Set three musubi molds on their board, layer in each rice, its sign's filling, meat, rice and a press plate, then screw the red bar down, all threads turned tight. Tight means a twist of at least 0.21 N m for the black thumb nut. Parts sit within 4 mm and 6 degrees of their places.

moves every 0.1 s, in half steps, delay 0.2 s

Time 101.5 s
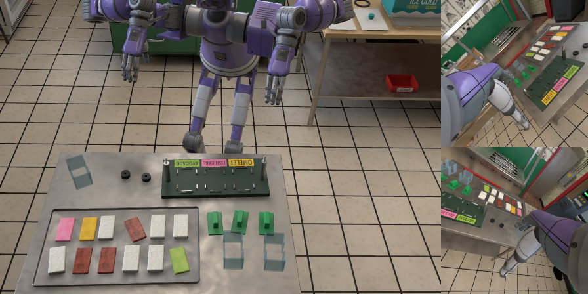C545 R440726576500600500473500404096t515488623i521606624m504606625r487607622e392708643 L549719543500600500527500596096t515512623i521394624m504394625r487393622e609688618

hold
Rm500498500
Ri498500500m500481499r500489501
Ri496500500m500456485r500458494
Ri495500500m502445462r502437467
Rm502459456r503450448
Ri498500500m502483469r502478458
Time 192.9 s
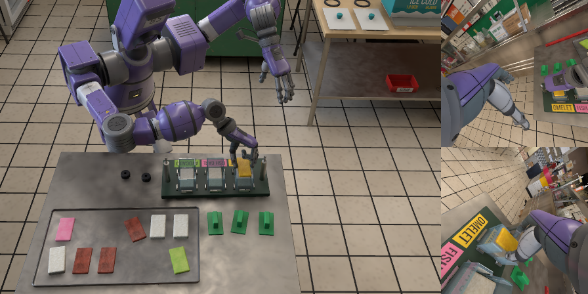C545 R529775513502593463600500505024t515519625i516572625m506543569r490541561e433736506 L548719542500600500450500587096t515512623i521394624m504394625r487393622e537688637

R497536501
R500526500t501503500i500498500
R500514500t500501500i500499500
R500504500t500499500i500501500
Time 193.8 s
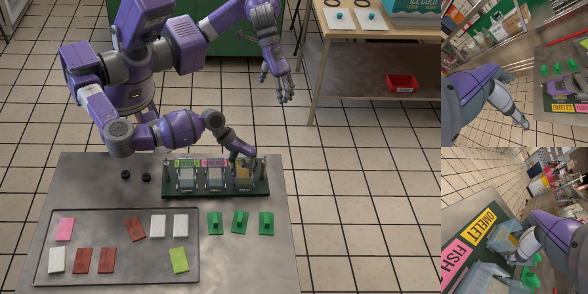C545 R529784513502593463600500505027t515517625i515575626m506543569r490541561e433741506 L548719542500600500450500587096t515512623i521394624m504394625r487393622e537688637

Ri500504500m500500504
Rr500500503
hold
Rm500500501
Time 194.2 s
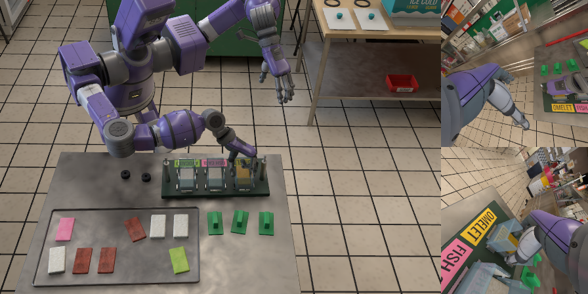C545 R529784513502593463600500505034t515513625i515580626m506543572r490540564e433741506 L548719542500600500450500587096t515512623i521394624m504394625r487393622e537688637

hold
R500498500
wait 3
R500488500
R500474500
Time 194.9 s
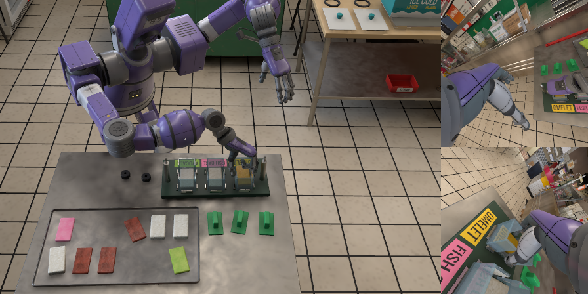C545 R529784513502593463600500505034t515512625i515580626m506543574r490541565e433740506 L548719542500600500450500587096t515512623i521394624m504394625r487393622e537688637

R500446500
R499424497
R489410481500498500500e493448492
R476416462e472452484
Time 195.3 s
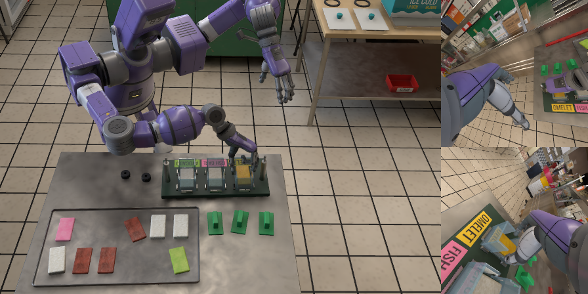C545 R529776513502593463600500505034t515512625i515580626m506543574r490541565e433738506 L548719542500600500450500587096t515512623i521394624m504394625r487393622e537688637

R459446438500496500500e452474474
R448482419500492500500e442498469
R442512409500492500500e429518468
R443518407500492500500e431522473
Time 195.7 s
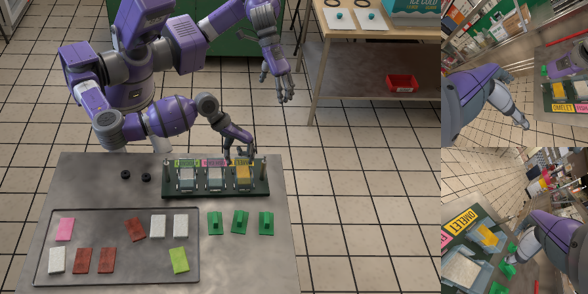C545 R523762504503593463600500508034t515512625i515580626m506543574r490541565e428729503 L548719542500600500450500587096t515512623i521394624m504394625r487393622e537688637

R443522407500492500500e437520478
R441524407502492501500e440518482
R441524407500494500500
R442524409500494500500
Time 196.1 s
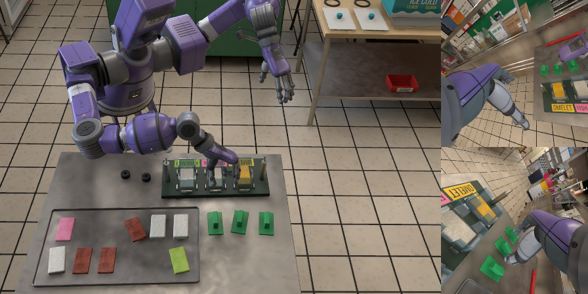C545 R511766485505593464599500514034t515512625i515580626m506543574r490541565e414733497 L548719542500600500450500587096t515512623i521394624m504394625r487393622e537688637

R442524409500492500500
R441522407499492502500
R443522407499492502500
R443522407500492500500
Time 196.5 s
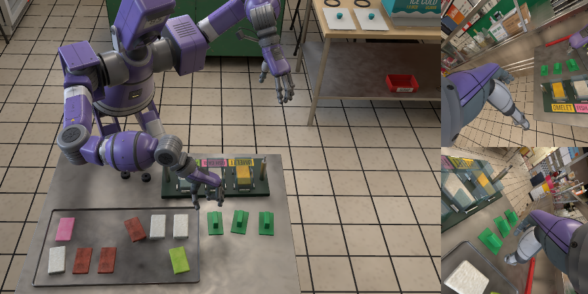C545 R501770468507593464598500518034t515512625i515580626m506543574r490541565e403737495 L548719542500600500450500587096t515512623i521394624m504394625r487393622e537689637

R444524410500492500500
R442524409498494499500e498502499
R448530419497494501500
R457532432497494501500
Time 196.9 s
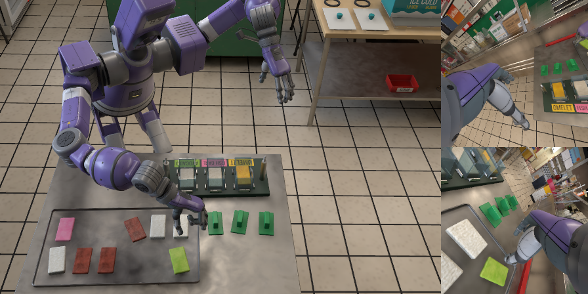C545 R489775449509593465597500524034t515512625i515580626m506543574r490541565e400740494 L548719542500600500450500587096t515512623i521394624m504394625r487393622e537689637

R476534462
R489528481
R499516497500500500500
R500506500
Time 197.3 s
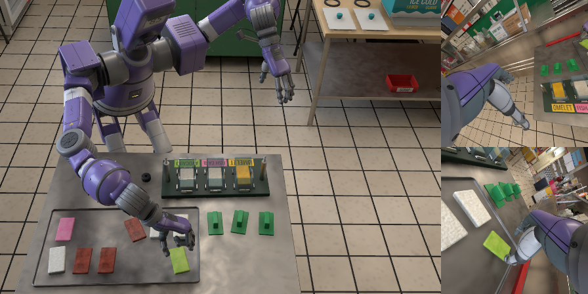C545 R480782435510593465596500528034t515512625i515580626m506543574r490541565e402741495 L548719542500600500450500587096t515512623i521394624m504394625r487393622e537688637

hold
hold
hold
R499508502
R499518502
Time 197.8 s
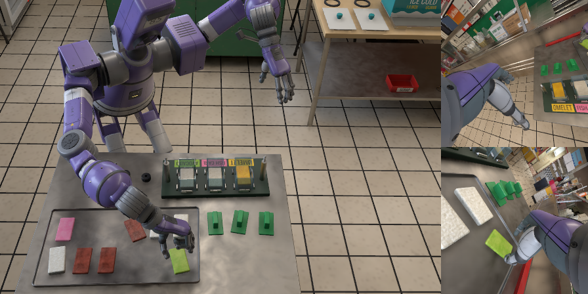C545 R480784435510593465596500528034t515512625i515580626m506543574r490541565e403742495 L548719542500600500450500587096t515512623i521394624m504394625r487393622e537688637

R499532502
R501540503t500503500i500497500
R501538503t500505500i500495500
R499528502
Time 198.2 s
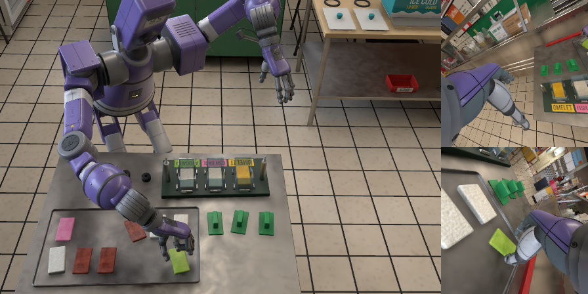C545 R480788435510593465596500528034t515512625i515580626m506543574r490541565e402744495 L548719542500600500450500587096t515512623i521394624m504394625r487393622e537688637

Rt500505500i500495500
Rt500505500i500495500
Rt501501500i500499500
R501502498t501504499i500496499m500500499r500500499
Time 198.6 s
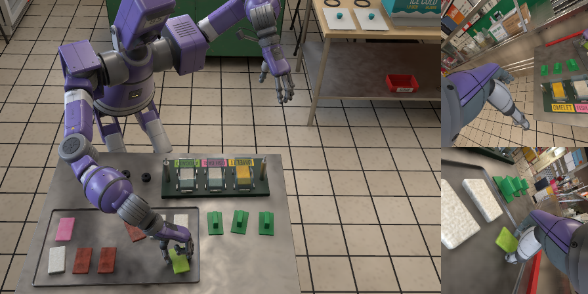C545 R480792436510593465596500528028t514517625i515575626m506543574r490541565e402747496 L548719542500600500450500587096t515512623i521394624m504394625r487393622e537688637

Rm500500497r500500498
Rt501505499i500495499r500500497
Rm500500497
R500500500
hold
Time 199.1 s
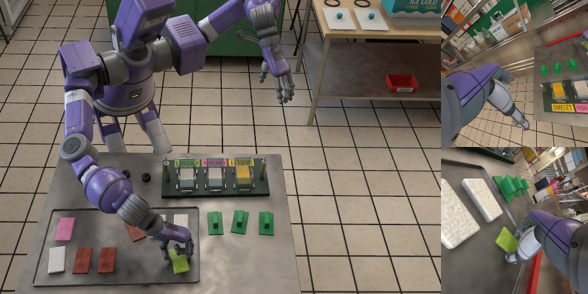C545 R480793436510593465596500528027t515517624i515574625m506543572r490541564e402747496 L548719542500600500450500587096t515512623i521394624m504394625r487393622e537688637

R500498500
R500494500
R500484500
R498472504
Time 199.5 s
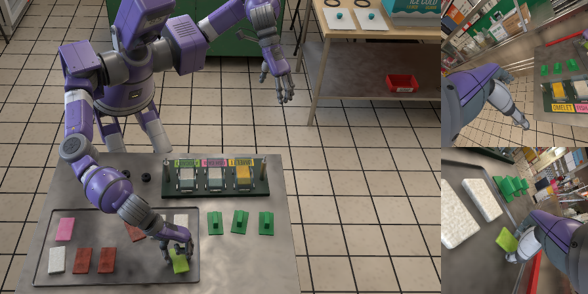C545 R480792436510593465596500528025t515518624i515574625m506543570r490541562e402747496 L548719542500600500450500587096t515512623i521394624m504394625r487393622e537688637

R499450520500502500500
R502432541500504500500e455472491
R505434572500506500500e439472492
R504454597500508500500t499504500i501496500m500500499r500500499
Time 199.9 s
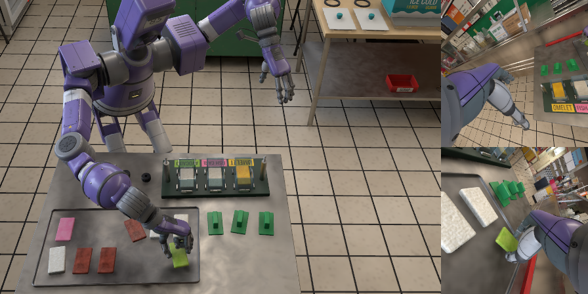C545 R480785438510593465596500527025t515518624i515573625m506543570r490541562e400745495 L548719542500600500450500587096t515512623i521394624m504394625r487393622e537688637

R504470615500510500500
R504476620503510499500
R505478618503510499500
R505476618502510501500
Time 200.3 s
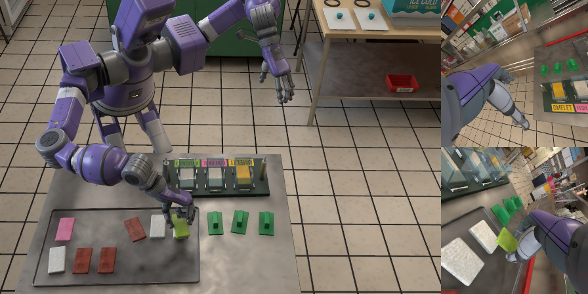C545 R480776458507593463598501521025t514519625i515573625m506543569r490541562e387741494 L548719542500600500450500587096t515512623i521394624m504394625r487393622e537688637

R505476618502508501500e494484499
R505478618502508501500e501482498
R504480615502510501500e512484497
R504478615503510499500e526486497
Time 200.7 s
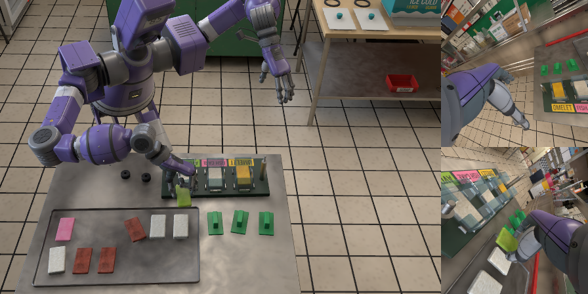C545 R481771482505593463599500514024t514519625i515573625m506543569r490541561e382739494 L548719542500600500450500587096t515512623i521394624m504394625r487393622e537688637

R505484607503508499500e535488497
R504492596500508500500
R503510562
R501524530
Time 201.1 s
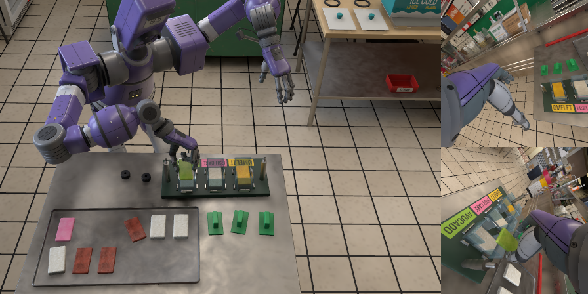C545 R482767505503593463600500508024t514519625i515573625m506543569r490541561e387736494 L548719542500600500450500587096t515512623i521394624m504394625r487393622e537688637

R499520506
hold
hold
R500500500
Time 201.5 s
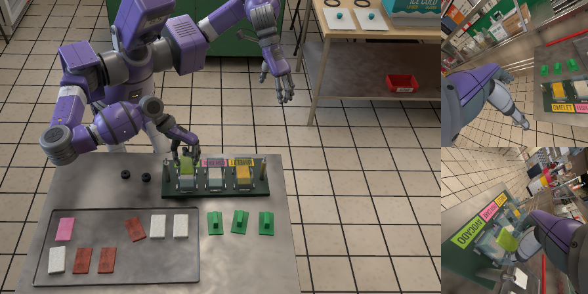C545 R482770511502593463600500506024t514519625i515573625m506543569r490541561e391737494 L548719542500600500450500587096t515512623i521394624m504394625r487393622e537688637

hold
hold
R500508500
R500518500
R500532500
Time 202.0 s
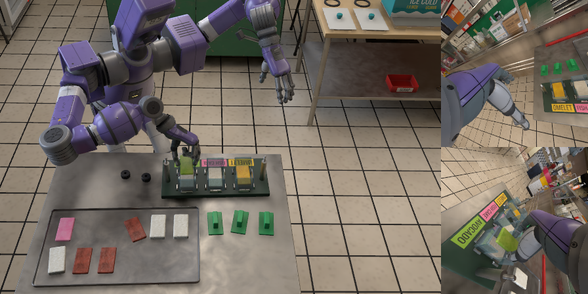C545 R482770511502593463600500506024t514519625i515573625m506543569r490541561e391737494 L548719542500600500450500587096t515512623i521394624m504394625r487393622e537688637

R500542500500502500500
R500546500
R500544500
R500536500
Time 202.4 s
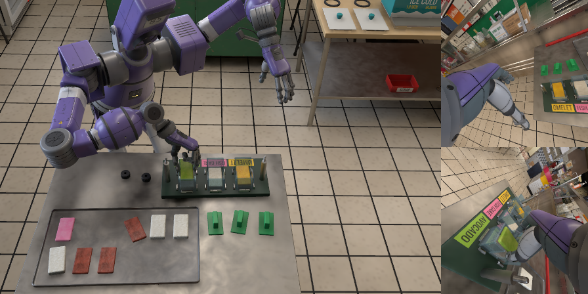C545 R482777511502593463600500505024t514519625i515573625m506543569r490541561e390741494 L548719542500600500450500587096t515512623i521394624m504394625r487393622e537688637

R500526500t501502500i500498500
R500514500t500501500i500499500
R500504500t500499500i500501500
Rt500499500i500501500
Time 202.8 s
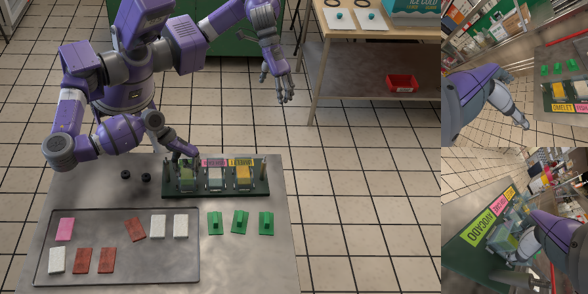C545 R482784511502593463600500505024t514519625i515573626m506543569r490541561e389745495 L548719542500600500450500587096t515512623i521394624m504394625r487393622e537688637

Rt500498500i500502500
Rt500497500i500503500
Rt500495500i500506500m500500501r500500501
Rm500500503r500500502
Rt501497500m500500504r500500503
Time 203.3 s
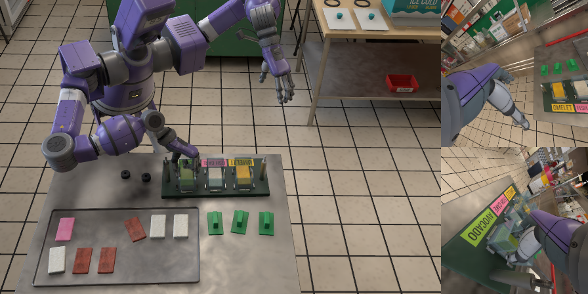C545 R482784511502593463600500505028t514517625i515576626m506543569r490541561e389746495 L548719542500600500450500587096t515512623i521394624m504394625r487393622e537688637

Rr500500503
Rm500500502
hold
hold
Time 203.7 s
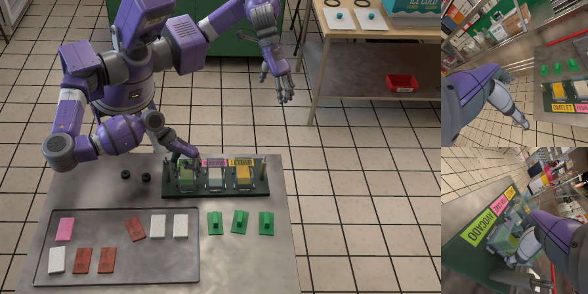C545 R482784511502593463600500505034t515512625i515580626m506543573r490541565e389746495 L548719542500600500450500587096t515512623i521394624m504394625r487393622e537688637

Rr500500501
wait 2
R500486500
R500470500
R500444500e503464495
R500422500e504448493
R498402499e507438495
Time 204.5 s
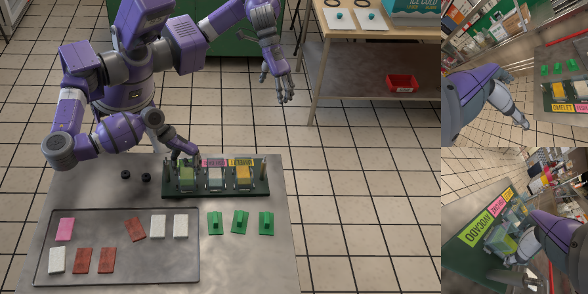C545 R482781511502593463600500505035t515512625i515580626m506543574r490541566e390744494 L548719542500600500450500587096t515512623i521394624m504394625r487393622e537688637

R495396497e502436496
R474402485e476444499
R450420471e445462502
R425462459
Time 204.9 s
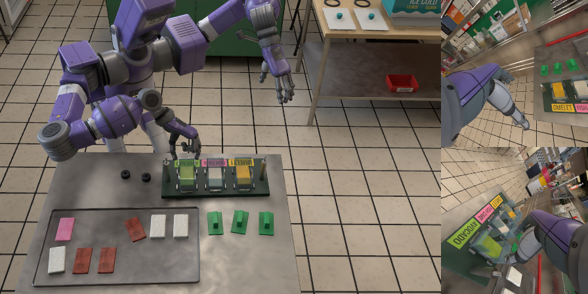C545 R481760510502593463600500505035t515512625i515580626m506543574r490541566e391733494 L548719542500600500450500587096t515512623i521394624m504394625r487393622e537688637

R408496451
R403518448
R406526447
R404528446
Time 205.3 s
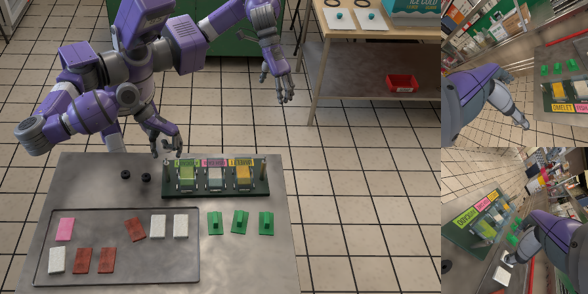C545 R465754502502593463600500505035t515512625i515580626m506543574r490541566e375729495 L548719542500600500450500587096t515512623i521394624m504394625r487393622e537688637

R403528448
R401528447
R406528447
R404528446502502501500
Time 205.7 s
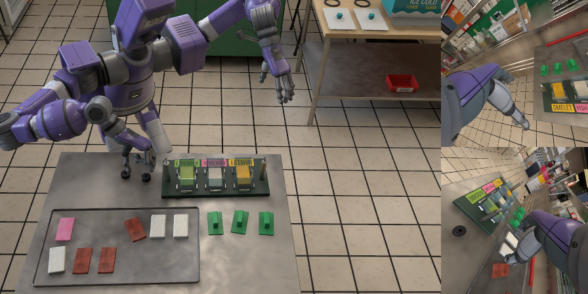C545 R445759491502593463600500505035t515512625i515580626m506543574r490541566e351733504 L548719542500600500450500587096t515512623i521394624m504394625r487393622e537688637

R404528446
R403526448
R405526449
R404528446
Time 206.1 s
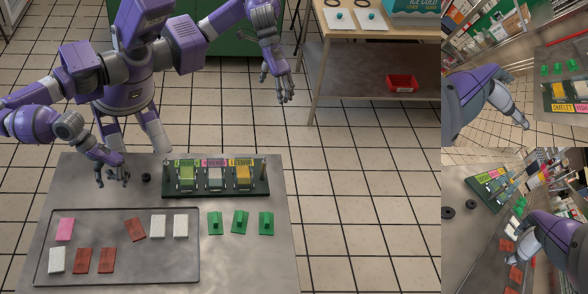C545 R428764481502593464600500505035t515512625i515580626m506543574r490541566e334733518 L548719542500600500450500587096t515512623i521394624m504394625r487393622e537688637

R406528447
R402528445
R407530450
R423544458e489500519
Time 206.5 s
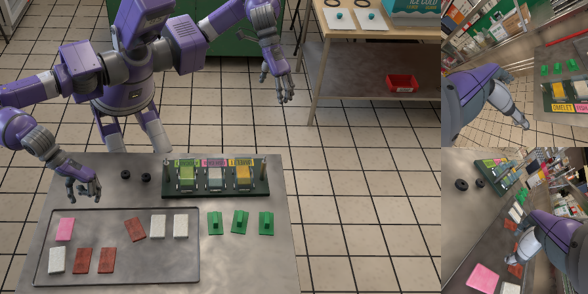C545 R406771469502593464600500505035t515512625i515580626m506543574r490541566e325730529 L548719542500600500450500587096t515512623i521394624m504394625r487393622e537688637

R444556468e494506508
R470550483e496506503
R487536494e497502501
R498520499
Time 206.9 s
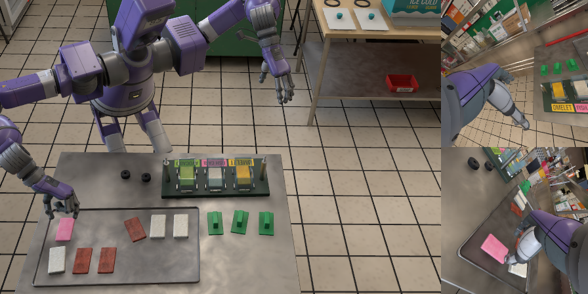C545 R392779462502593464600500505035t515512625i515580626m506543574r490541566e323730533 L548719542500600500450500587096t515512623i521394624m504394625r487393622e537689637

hold
hold
hold
hold
R501508503
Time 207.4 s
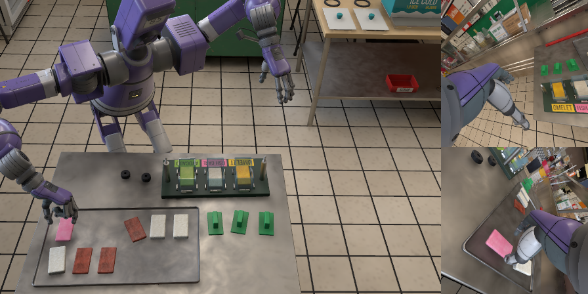C545 R390784461502593464600500505035t515512625i515580626m506543574r490541566e323730533 L548719542500600500450500587096t515512623i521394624m504394625r487393622e537688637

R501520503
R501532503
R502540501t500503500i500497500
R500538500t500505500i500495500
R500526500i500495500
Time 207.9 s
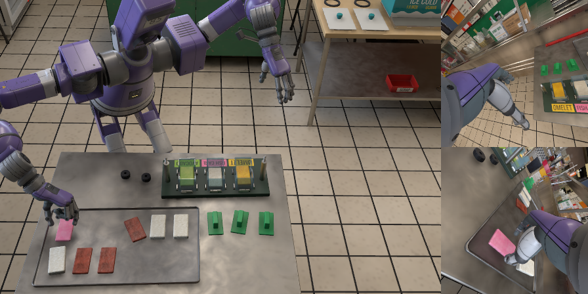C545 R391787461502593464600500505035t515512625i515580626m506543574r490541566e323730533 L548719542500600500450500587096t515512623i521394624m504394625r487393622e537688637

R500514500t500505500i500495500
Rt500505500i500495500
Rt501501500i500499500
R500502500t501503499i500496499m500500499r500500498
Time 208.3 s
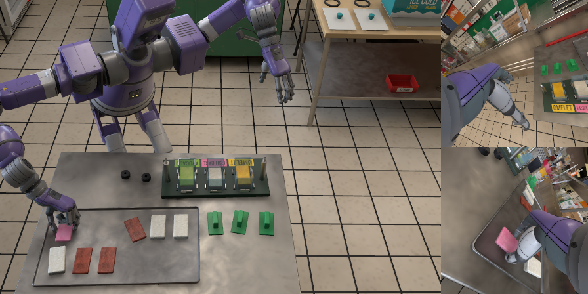C545 R391792461502593464600500505029t515516625i515576626m506543574r490541566e323731532 L548719542500600500450500587096t515512623i521394624m504394625r487393622e537688637

Rm500500498r500500497
Rt501505499i501494499m500500497
Rr500500497
R498500499
Rm500501498
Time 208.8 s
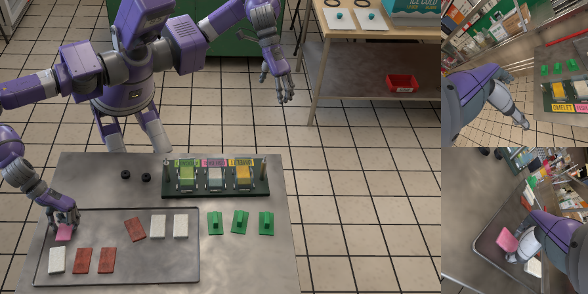C545 R391793461502593464600500505026t514517624i515574625m506543571r490541563e323731532 L548719542500600500450500587096t515512623i521394624m504394625r487393622e537688637

R500498500
R500494500
R502486501
R507478504
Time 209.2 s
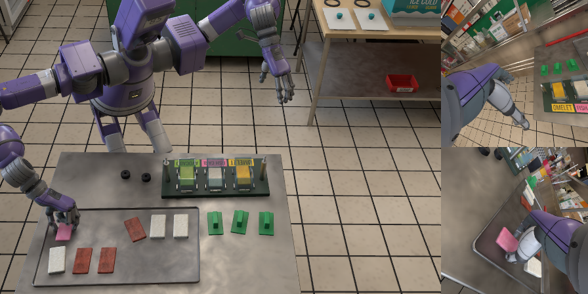C545 R391792461502593464600500505026t515518624i515574625m506544569r490541562e323731532 L548719542500600500450500587096t515512623i521394624m504394625r487393622e537688637

R531468513
R557460525
R581458535
R592460540
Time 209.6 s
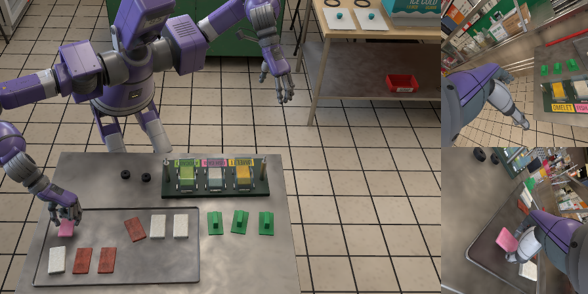C545 R393788462502593464600500504026t515518624i515573625m506544569r490541562e323730532 L548719542500600500450500587096t515512623i521394624m504394625r487393622e537688637

R597464543
R597464543
R599464544
R599464544e545512444
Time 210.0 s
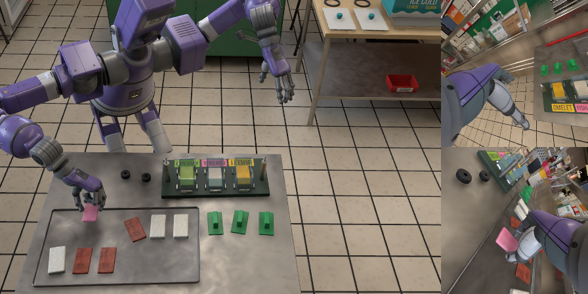C545 R414779472501593463600500505025t515518624i515573625m506544569r490541562e327732527 L548719542500600500450500587096t515512623i521394624m504394625r487393622e537688637

R599464544e559506438
R599464544e569506436
R596466545e580508437
R601464545e586502438
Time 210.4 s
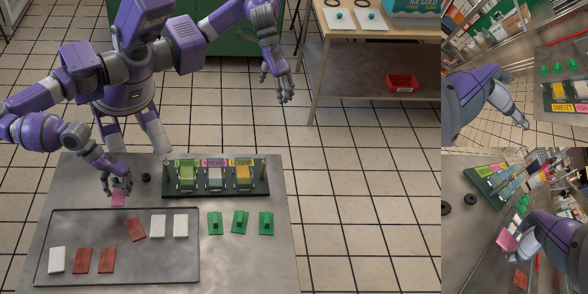C545 R434772480501593463600501505025t515518624i515573625m506544569r490541562e337735515 L548719542500600500450500587096t515512623i521394624m504394625r487393622e537688637

R597466543
R599464544
R598464546
R599462544
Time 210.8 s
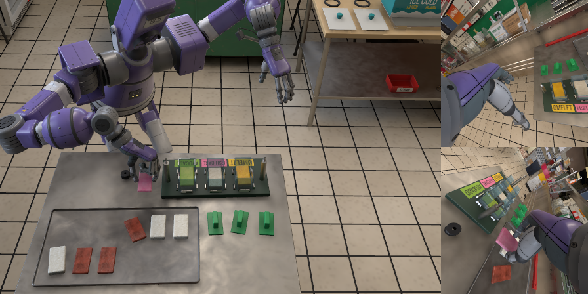C545 R454765489501593464600500504025t515519624i515573625m506544569r490541562e354735503 L548719542500600500450500587096t515512623i521394624m504394625r487393622e537688637

R599464544498498499500
R599464544e613470482
R597464543e611466492
R599464544e609466500
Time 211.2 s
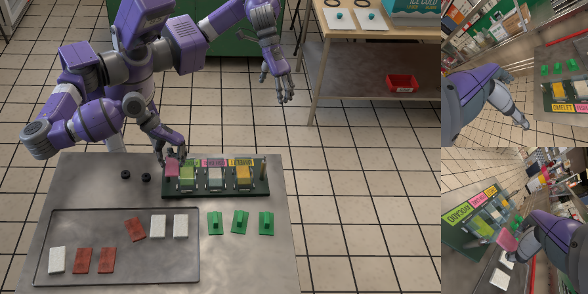C545 R474757499501593463600500505025t515519624i515573625m506544569r490541562e378732495 L548719542500600500450500587096t515512623i521394624m504394625r487393622e537688637

R600470547
R597482543
R584520539
R562560528
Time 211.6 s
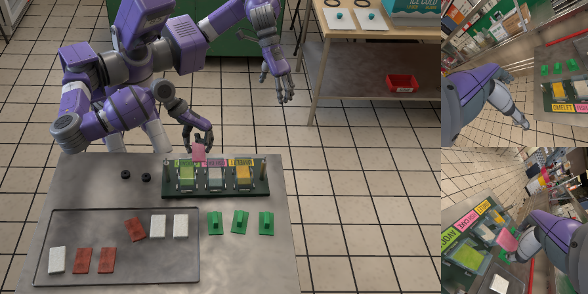C545 R495750508501593463600501505025t515519624i515573625m506544569r490541562e401726494 L548719542500600500450500587096t515512623i521394624m504394625r487393622e537688637

R533584514
R512588503e504546500
R500568500e490534497
R497544501
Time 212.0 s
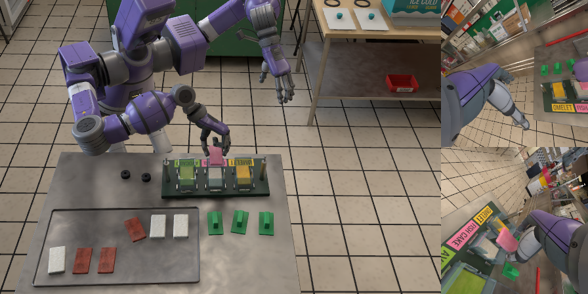C545 R506763513501593463600501505025t515519624i515573625m506544569r490541562e415730497 L548719542500600500450500587096t515512623i521394624m504394625r487393622e537688637

R499520502
hold
hold
hold
